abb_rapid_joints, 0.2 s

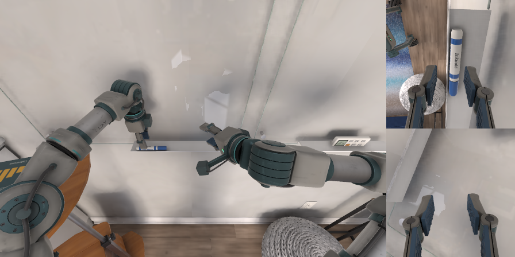R joints -16 124 70 131 -97 67 -34, 456 -182 1260, 88 16 -44, 38 32 87, 43. L joints 135 1 -121 48 -44 92 111, 605 17 1149, 8 -3 -100, 95 -31 8, 35. Torso joints 277. Base. Camera 142 -35 1591, 71 -22 -66, -30 -95 0
T_ROB_R: MoveAbsJ [-15.9,124.4,69.9,130.9,-96.8,67.2,-34.2], vmax, fine, tool0;
T_ROB_R: g_MoveTo 43.2;
T_ROB_L: MoveAbsJ [134.8,0.9,-121.2,47.9,-44.1,92.1,110.9], vmax, fine, tool0;
T_ROB_L: g_MoveTo 35.3;
Set_torso [276.7];
Set_base [0.0,0.0,0.0];

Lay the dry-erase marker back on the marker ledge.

T_ROB_L: MoveAbsJ [138.0,2.3,-120.0,49.2,-43.3,95.0,111.5], vmax, fine, tool0;
T_ROB_L: g_MoveTo 48.1;
